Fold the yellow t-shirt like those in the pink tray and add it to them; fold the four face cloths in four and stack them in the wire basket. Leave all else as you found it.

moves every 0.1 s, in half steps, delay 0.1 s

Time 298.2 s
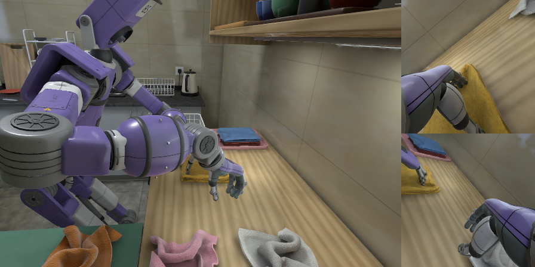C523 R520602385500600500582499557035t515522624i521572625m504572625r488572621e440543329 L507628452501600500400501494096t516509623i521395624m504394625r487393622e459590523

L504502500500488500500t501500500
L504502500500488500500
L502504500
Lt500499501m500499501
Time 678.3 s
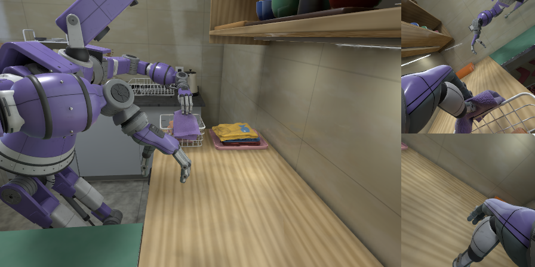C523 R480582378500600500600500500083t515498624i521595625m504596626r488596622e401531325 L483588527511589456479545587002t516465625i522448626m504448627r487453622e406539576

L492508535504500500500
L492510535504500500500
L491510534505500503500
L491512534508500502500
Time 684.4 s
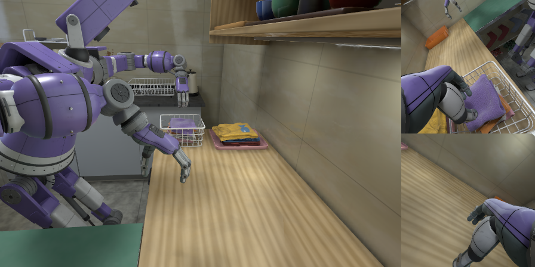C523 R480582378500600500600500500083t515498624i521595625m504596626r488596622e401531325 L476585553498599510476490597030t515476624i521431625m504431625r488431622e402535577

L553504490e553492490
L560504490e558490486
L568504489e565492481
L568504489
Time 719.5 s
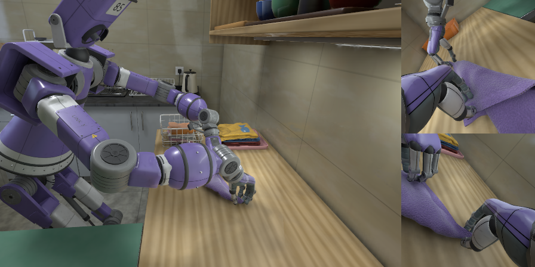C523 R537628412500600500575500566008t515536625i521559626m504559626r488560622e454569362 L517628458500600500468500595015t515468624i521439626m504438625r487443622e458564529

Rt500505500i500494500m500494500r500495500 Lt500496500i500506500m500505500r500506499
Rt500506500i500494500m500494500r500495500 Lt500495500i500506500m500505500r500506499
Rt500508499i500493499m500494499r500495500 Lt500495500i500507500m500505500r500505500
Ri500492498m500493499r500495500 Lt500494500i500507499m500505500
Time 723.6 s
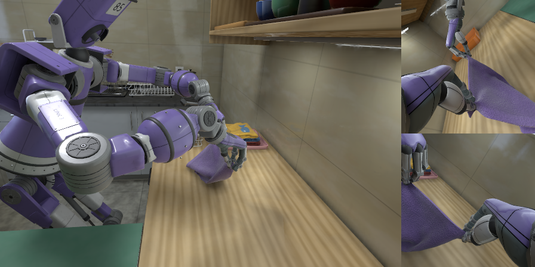C523 R528594415511599511591486540000t515543625i522553626m503548625r488547622e448560349 L520593465528596497461514591000t517462625i522448626m508448626r487453622e453549546

R485436506505516491500 L503438510498494484500
R487436506505516491500 L505436509498494484500
R489438506505514491500e501480494 L505438509498494486500
R490438503505512491500 L505436507496494486500
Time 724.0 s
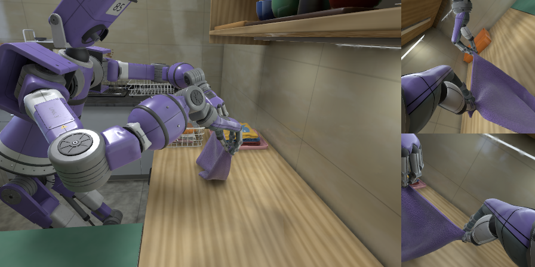C523 R525580417519597513593478528000t515543625i522553626m503548625r488547622e446557347 L522579467539592497458521588000t517462625i522448626m508448626r487453622e451545550

R492440503505512491500 L505438505496496488500e495474509
R492442503505512493500 L505442505498496490500
R494448503503510493500 L503450504498496490500
R496458503503508493500 L503460504497496492500
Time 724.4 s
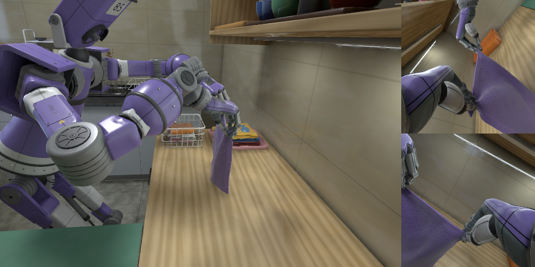C523 R524567417526595514594471519000t515543625i522553626m503548625r488547622e447554346 L523566468547588496457526586000t517462625i522448626m508448626r487453622e450540552

R498466502503506495500 L503466504497496492500
R498476500502504498500 L502476500
R500488500500504498500 L502488500
R500496500
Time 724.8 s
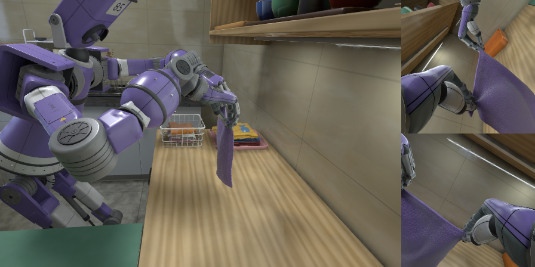C523 R524561418530594515594468515000t515543625i522553626m503548625r488547622e449552347 L523559468550586496456530585000t517462625i522448626m508448626r487453622e449538552

R500500500500500500500 L500500500
hold
hold
hold
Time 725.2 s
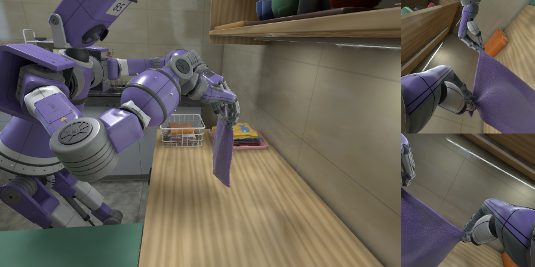C523 R524560418530594514594468514000t515543625i522553626m503548625r488547622e449552347 L523559468550586496456530585000t517462625i522448626m508448626r487453622e449538552

hold
hold
hold
R500500500
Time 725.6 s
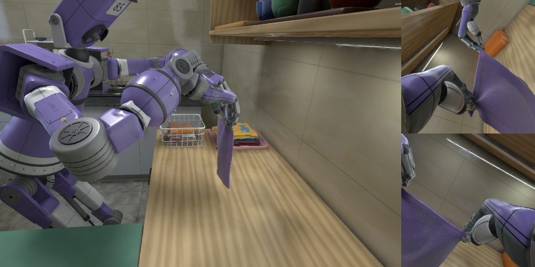C523 R524560418530594514594468514000t515543625i522553626m503548625r488547622e449552347 L523559468550586496457530585000t517462625i522448626m508448626r487453622e449538552

hold
R502502500 L502500502
R508504501 L506504501
R514508500 L512510500
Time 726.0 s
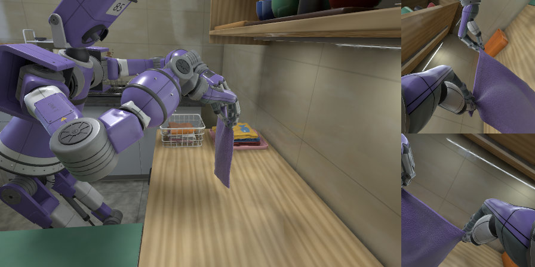C523 R524561418530594514594468514000t515543625i522553626m503548625r488547622e449552347 L524559468550586496457530585000t517462625i522448626m508448626r487453622e449538552

R518512499 L518516499
R520516499502500498500 L522518501
R524520500 L524522500
R524526500 L524528500
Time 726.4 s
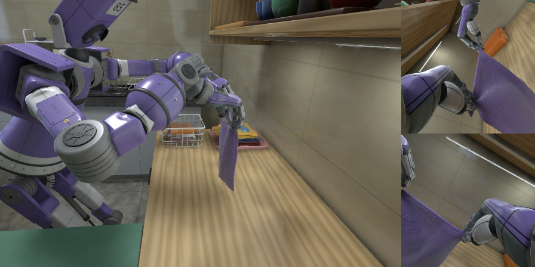C523 R528563418531594515593467514000t515543625i522553626m503548625r488547622e450553348 L528563468550586496456529585000t517462625i522448626m508448626r487453622e450539551

R518536499 L520540501
R504542499e491512497 L510544500
R486540500500500500500e486510490 L490544502
R470536501498500502500 L474540500e486516514
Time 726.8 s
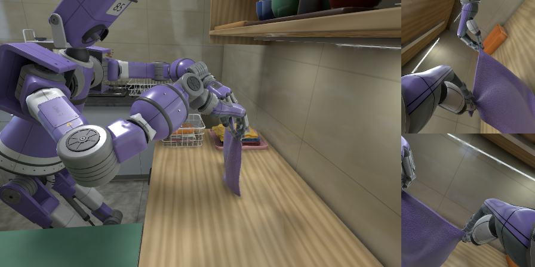C523 R531571418531594515593467514000t515543625i522553626m503548625r488547622e449556349 L531571468550586496457529585000t517462625i522448626m508448626r487453622e451543549

R462532500499500504500 L462536502
R460530500 L460530500
R459530498501500504500 L458532500
R457530498 L455532499
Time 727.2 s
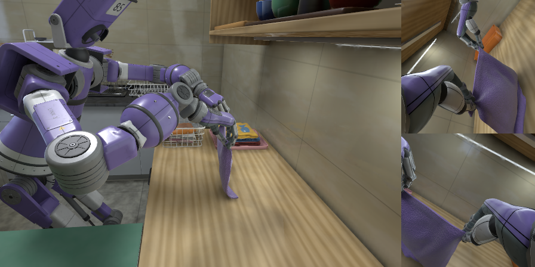C523 R523578418529595514594469514000t515543625i522553626m503548625r488547622e445558346 L523579468551586496457530585000t517462625i522448626m508448626r487453622e448547552

R460530500499500506500 L458530500
R460532500499500508500 L458532500
R460532500499500508500 L458532502500500502500
R460530500499500506500 L458532500
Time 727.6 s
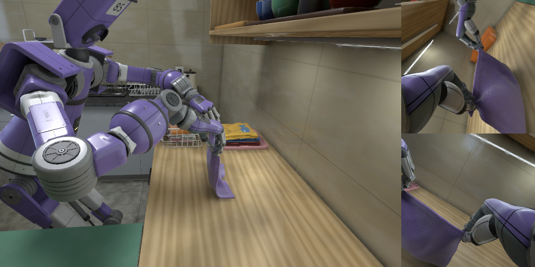C523 R513586418524596514595474515000t515543625i522553626m503548625r488547622e440560343 L513586468550586496456529585000t517462625i522448626m508448626r487453622e442553557

R460528500499500506500 L460530500501500504500
R460530500499500508500 L458530500
R457530498499500508500 L457530498500502502500
R458530500497500509500 L458530500501502504500
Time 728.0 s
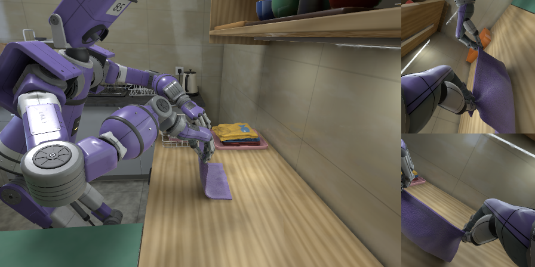C523 R503592418519597514597479515000t515543625i522553626m503548625r488547622e436561340 L504593468549587496456529585000t517462625i522448626m508448626r487453622e438557559

R462528500497500509500 L458528500e483506509
R464526499499500508500 L460528500501500506500e485506508
R465524499500500510500 L465526499501502506500
R470522501500500510500 L470524501
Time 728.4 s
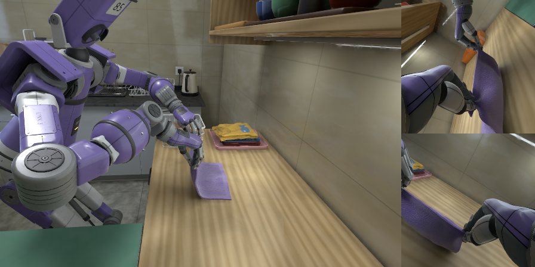C523 R496597418515598513597484515000t515543625i522553626m503548625r488547622e433562339 L496598468546589496456527586000t517462625i522448626m508448626r487453622e435558560

R474518500499500508500 L474518500499502504500
R478514499499500506500e497496496 L478514499
R484510500499500504500e500496498 L482512501501500504500
R490508500e498498498 L488508502
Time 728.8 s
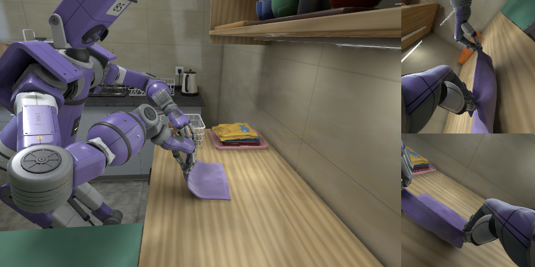C523 R491601418509599512598489515000t515543625i522553626m503548625r488547622e432562338 L490602468544590495456526586000t517462625i522448626m508448626r487453622e433560561

L494504501
hold
hold
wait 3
R506500501498502502500 L506500501498502502500
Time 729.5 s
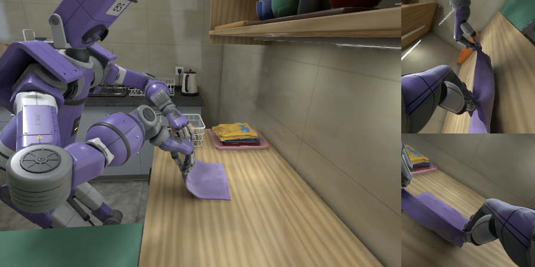C523 R490602418509599512598490515000t515543625i522553626m503548625r488547622e432562338 L489603468543590495456525586000t517462625i522448626m508448626r487453622e432561562

R512500500499502504500 L512500500
R520502501499500506500 L518502501499504504500
R524502500499500506500 L522502501499504508500
R531502501499502508500 L529504502498506510500
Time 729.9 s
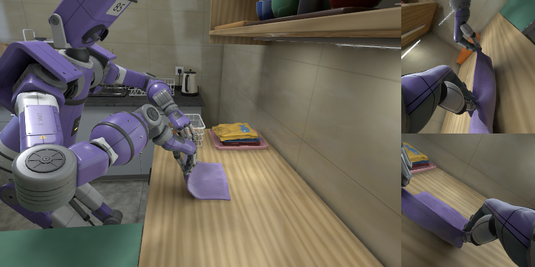C523 R492602418506599511599492515000t515543625i522553626m503548625r488547622e434562340 L491603468541591494457525587000t517462625i522448626m508448626r487453622e433559561

R535504501500502510500 L533506503498508510500
R539506502500502510500 L537508502498508510500
R543508502498502510500 L539510502498508512500
R543510504498502510500 L539510502498510512500
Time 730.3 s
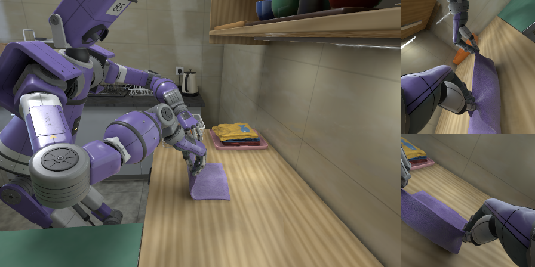C523 R499603418499599510599499514000t515543625i522553626m503548625r488547622e439563343 L498604469533594490459523588000t517462625i522448626m508448626r487453622e437556560

R543512504498502510500 L539510502498510512500
R543516502497502509500 L539514502498510512500e529482479
R541518502497502509500 L539518502500510512500
R539520502497502509500 L537518502500510512500
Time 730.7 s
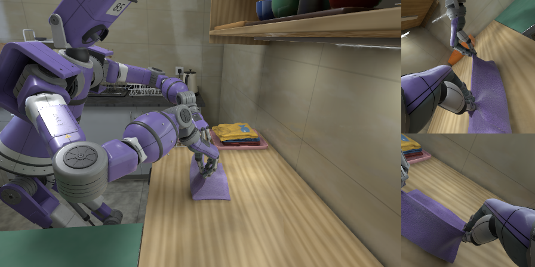C523 R509606419491599508599508512000t515543625i522553626m503548625r488547622e446565351 L507607469523597487465521591000t517462625i522448626m508448626r487453622e445551554

R539522502497504509500 L535520501500510512500
R536524501497504509500 L535520501500510510500
R536526501497502509500 L535524501502510510500
R535526503497502507500 L531526501502510510500
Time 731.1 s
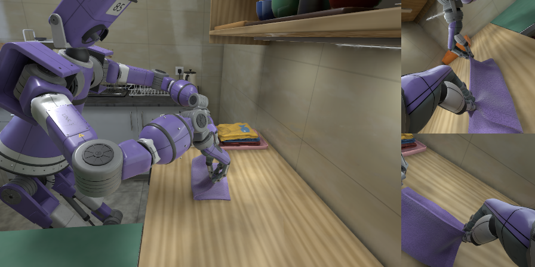C523 R517611419484598506598515510000t515543625i522553626m503548625r488547622e452567357 L514612469513598485470518594000t517462625i522447626m508448626r487453622e450555547

R533528503497502505500e520500525 L528528500502512510500
R531532501497502505500 L529530502503512510500
R528532500497504505500 L526528500503510510500
R524532500497502505500 L522530501501510508500
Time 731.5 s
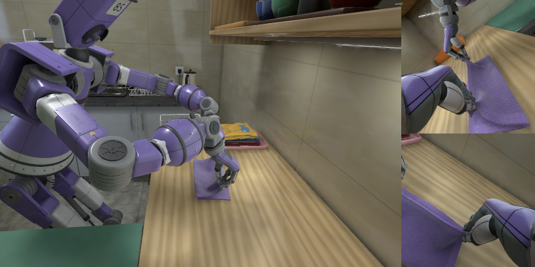C523 R524617419479598504598520508000t515544625i522553626m503548625r488547622e456567363 L520618469504599486477514596000t517462625i522447626m508448626r487453622e456560538

R520530501496502503500 L518528501501510506500
R516526502 L516524500503508504500
R512524500 L512520498502506502500
R508518501 L508516499502504500500
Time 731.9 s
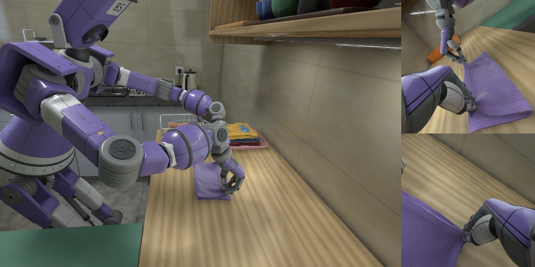C523 R527623419478597503597522507000t515544625i522553626m503548625r488547622e457569366 L524623470499599487482513598000t517462625i522447626m508448626r487453622e458562531

R506514501 L506514501502504500500
hold
hold
R500500500500502500500
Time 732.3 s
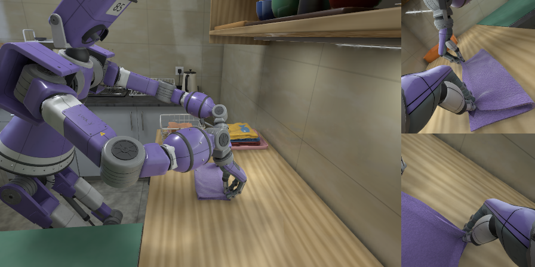C523 R529626420478597503597522507000t515544625i522553626m503548625r488547622e458570368 L525626470499599488485512598000t517462625i522447626m508448626r487453622e460563527

hold
hold
R498498500t506540476i496473486m502489493 Lt504456475
R496496499t504528485i497483491m502496496r499506501 Lt502468484i498518492m496507495r500495500
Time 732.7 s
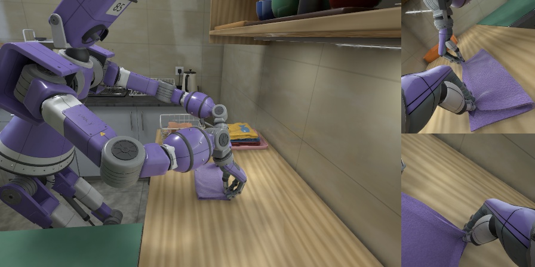C523 R529626420478597503597522506000t515544625i522553626m503548625r488547622e458570368 L525626470499599488485512598000t517462625i522447626m508448626r487453622e460563527

Rt501502497i498502498m501510500r499514501 Lt499493495i499499498m496492499r500489500
Rt499482500i498512499m500515500r499521500 Lt499513499i501485499m498486499r499481500
Rt499478500i497517499m499519500r500518500 Lt500516500m499482501r500486500
R500500502t500478500i498514499m499515500r501509499 Lt500517501i501484500m499486501r501490500
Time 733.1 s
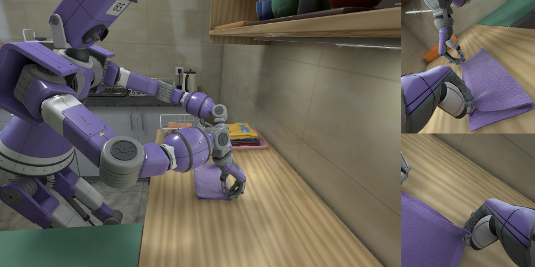C523 R528625419478597503597522506010t515536624i522561625m504561625r486564622e457570367 L525626470499599488485512598012t515466624i521439625m505439625r487438622e460563527

Rt500491500i499506500m500507500r501504499 Lt500507500i500493500m500494500r501494500
Rt500499501m500501501 Li500498500m500499500
Rt500502501i501499501r500501500 Lt500499500
hold
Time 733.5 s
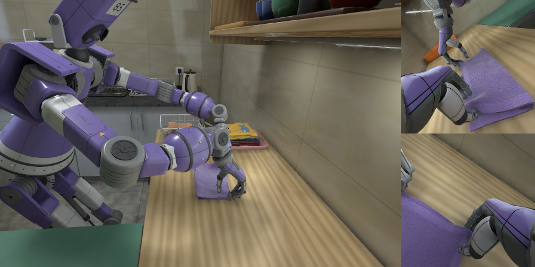C523 R528625420478597503597522506034t515522624i520571625m504571625r487571621e457570368 L525626470499599488485512598033t515477624i521429625m504429625r488430622e460563527

Ri500499500
R500492500 L500496500
R500482500 L500490500
R500472500 L500480500
R500464498 L500476500
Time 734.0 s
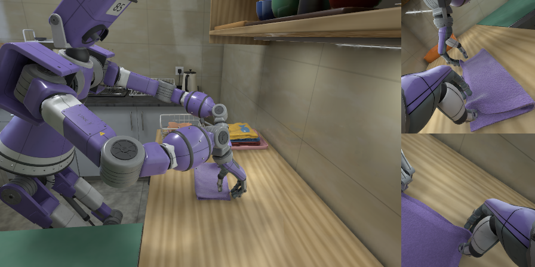C523 R528624420478597503597522506032t515523625i521570625m504570626r487571622e458569367 L525625469499599488485512598032t515476624i521430625m504430625r488430622e460563527

R497458496500500498500 L500472500e502480512
R493454493499502494500 L500468500
R487458484499502492500 L498468498502502500500
R482462474499502492500 L495470493504506499500
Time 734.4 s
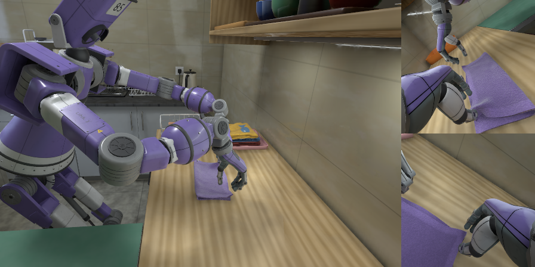C523 R528615419480598503598520505032t515523625i521570625m504570626r487571622e458566365 L525619470499599488485512598032t515476624i521430625m504430625r488430622e460559530

R477470469499502494500 L490474487504506499500
R475476465499502494500 L487476482504506497500
R474480463501502494500e471484456 L485478480504504497500
R474484463501502496500 L485484478504504499500
